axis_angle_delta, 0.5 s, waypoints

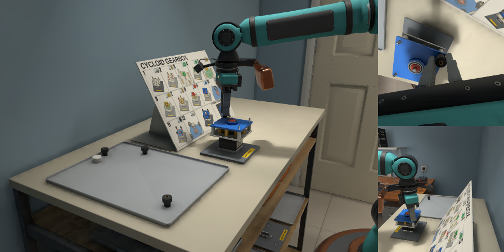R 551 272 117, 0 0 -100, 71 -70 0, 21. Base. Camera -6 1088 399, 62 -72 -32, -76 -65 0

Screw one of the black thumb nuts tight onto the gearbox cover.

position: -0.1 0.0 0.0; rotation: -0.02 0.01 -1.00 4.3; gripper: 0.0
base: 0.0 0.0 0.0
